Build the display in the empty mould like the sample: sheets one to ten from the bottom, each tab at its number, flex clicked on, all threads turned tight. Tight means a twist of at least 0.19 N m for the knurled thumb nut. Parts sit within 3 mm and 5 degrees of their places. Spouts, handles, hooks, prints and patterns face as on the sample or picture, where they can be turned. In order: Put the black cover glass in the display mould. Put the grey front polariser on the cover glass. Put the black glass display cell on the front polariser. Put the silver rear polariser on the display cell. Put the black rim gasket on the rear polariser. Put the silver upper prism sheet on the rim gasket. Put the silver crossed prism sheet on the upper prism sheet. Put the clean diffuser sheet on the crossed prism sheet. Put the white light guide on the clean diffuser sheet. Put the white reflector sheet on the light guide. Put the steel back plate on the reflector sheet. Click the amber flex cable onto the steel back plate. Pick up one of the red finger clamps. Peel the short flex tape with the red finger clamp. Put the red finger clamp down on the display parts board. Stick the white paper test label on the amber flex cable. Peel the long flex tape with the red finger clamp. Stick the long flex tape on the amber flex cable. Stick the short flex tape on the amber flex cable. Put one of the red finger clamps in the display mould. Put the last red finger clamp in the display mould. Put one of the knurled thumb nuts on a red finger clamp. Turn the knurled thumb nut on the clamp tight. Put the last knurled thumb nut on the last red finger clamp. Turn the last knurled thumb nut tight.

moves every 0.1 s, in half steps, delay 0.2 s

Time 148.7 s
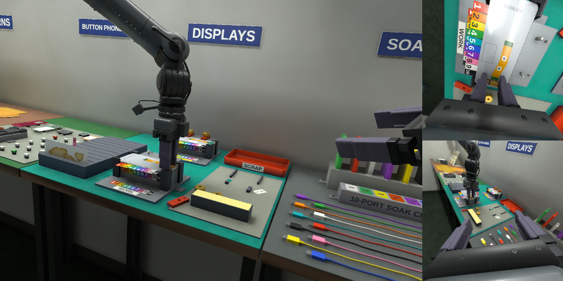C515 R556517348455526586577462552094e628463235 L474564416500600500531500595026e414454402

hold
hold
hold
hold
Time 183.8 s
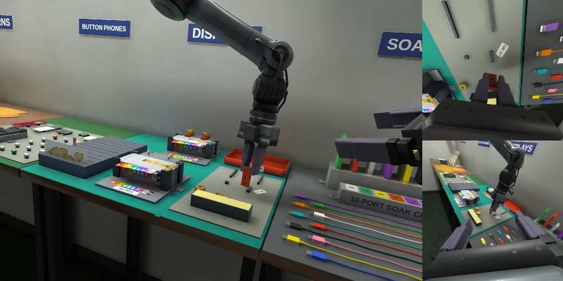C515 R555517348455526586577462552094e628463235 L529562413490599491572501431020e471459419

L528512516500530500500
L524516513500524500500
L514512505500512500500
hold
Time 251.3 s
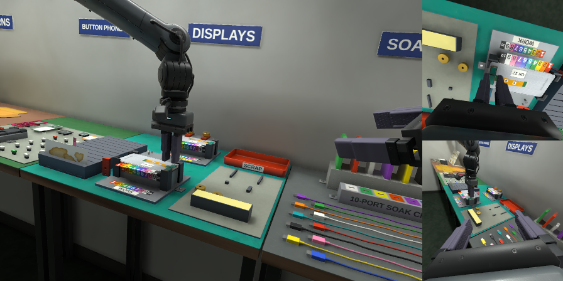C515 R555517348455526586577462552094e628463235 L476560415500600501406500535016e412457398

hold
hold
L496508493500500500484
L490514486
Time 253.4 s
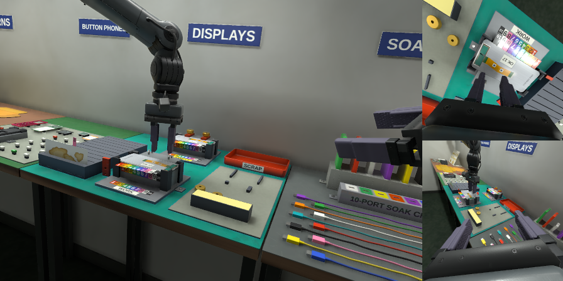C515 R555517348455526586577462552094e628463235 L468558427501600500400501501034e410455398

L478500553500466500500
L478500553500466500500
L480500552500466500500
L480500552500466500500
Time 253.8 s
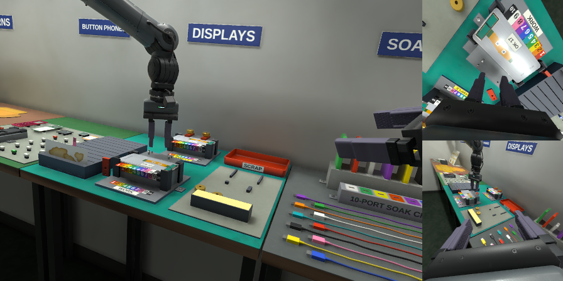C515 R555517348455526586577462552094e628463235 L464558438500600500402500478034e412455400

L478506553502466500500e518500516
L480514554502466500500
L480528552500466502500
L481538550500466502500
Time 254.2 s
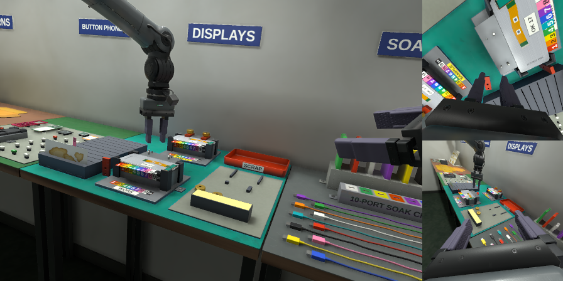C515 R555517348455526586577462552094e628463235 L459558451500600500413500451034e415456402

L483536541500472500500
L487528530500480500500
L492514516502490500500
hold
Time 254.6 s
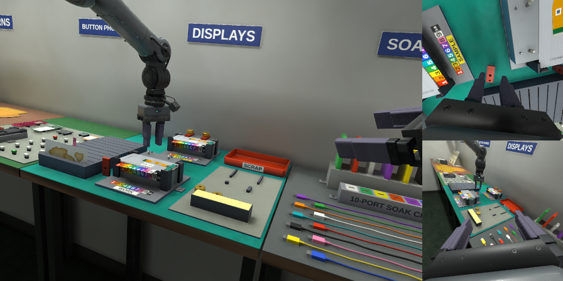C515 R555517348455526586577462552094e628463235 L455564461500600499426500432034e423460406

hold
hold
L502502500
hold
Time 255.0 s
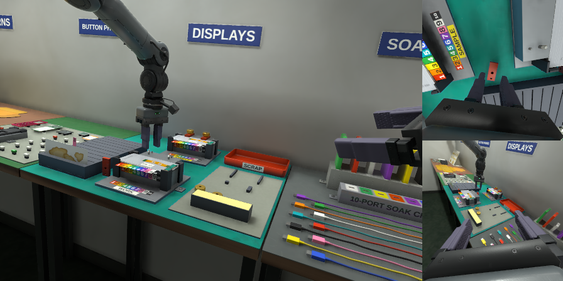C515 R555517348455526586577462552094e628463235 L454567464500600500431500428034e425461407

L500500500
hold
L500504500
L502528500
L502550500498498500500
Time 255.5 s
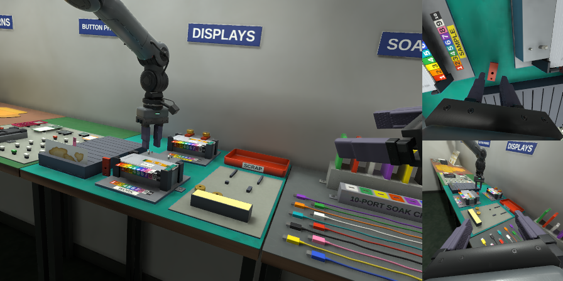C515 R555517348455526586577462552094e628463235 L454567464500600500431500428034e425461407

L502552500e531536499
L500540500e521534493
L498522500
hold
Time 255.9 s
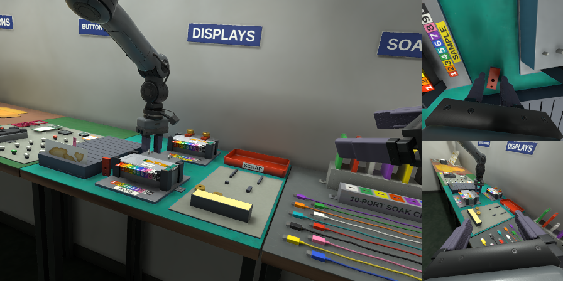C515 R555517348455526586577462552094e628463235 L454576464500600499432500427034e430467407

hold
L500498500502500500466
hold
hold
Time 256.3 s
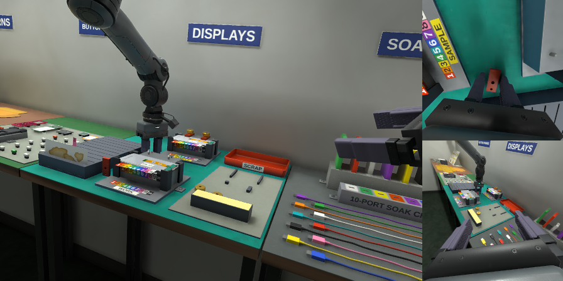C515 R555517348455526586577462552094e628463235 L454579464500600499432499427034e431469407

hold
hold
hold
hold
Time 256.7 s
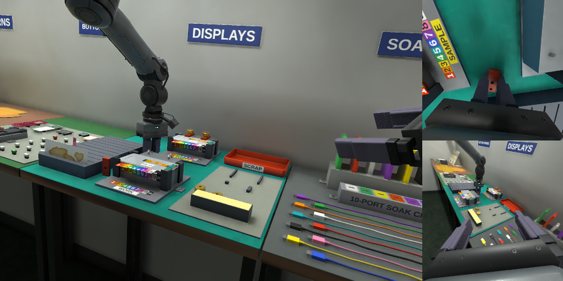C515 R555517348455526586577462552094e628463235 L454578464500600500432500427020e431469406

hold
L505474495500506500500
L507446488500514500500
L509434479498524500500
L515434470498530500500
L521438466500534500500
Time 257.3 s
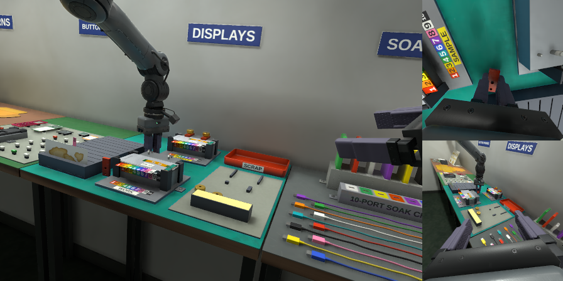C515 R555517348455526586577462552094e628463235 L455574463500600500429500429020e426466406

L519450467500534500500
L519466469498534500500
L519482467498534500500
L519494467500534498500
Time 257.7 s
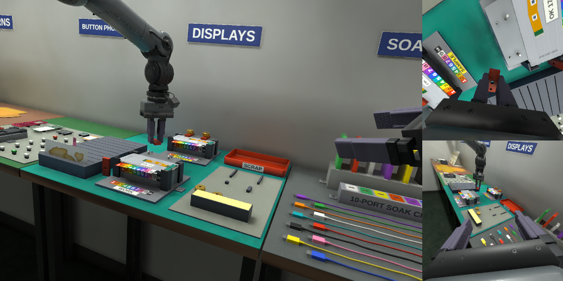C515 R555517348455526586577462552094e628463235 L459559455500600501413500451020e418459403

L517498467500534500500
L519500467500534500500e496494499
L521500468498534500500e496492499
L519500469498534500500e495496497
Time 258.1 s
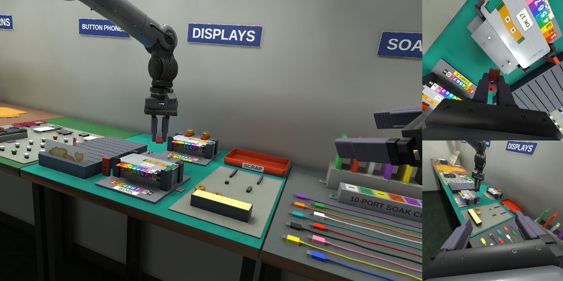C515 R555517348455526586577462552094e628463235 L463557448500600500403500475020e415458401

L517500469500534500500e495498497
L517500467500534500500
L519500467500534498500
L519502469500534498500
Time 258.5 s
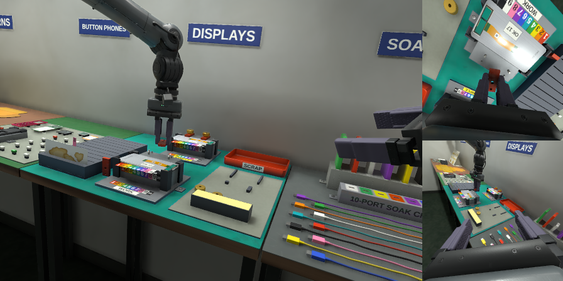C515 R555517348455526586577462552094e628463235 L467557442500600500400500498020e414457401

L517502469500534500500
L516506473500530500500
L513510478500524500500
L507506488
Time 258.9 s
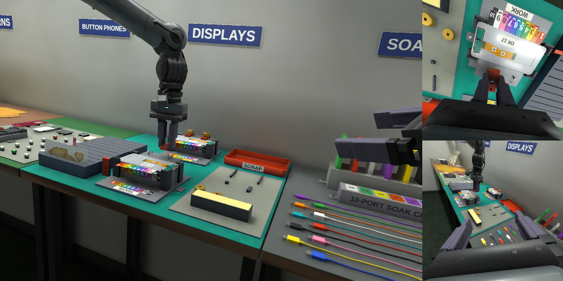C515 R555517348455526586577462552094e628463235 L471557435500600500403500525020e414457400

L503502495
L500500500500500500500
hold
hold
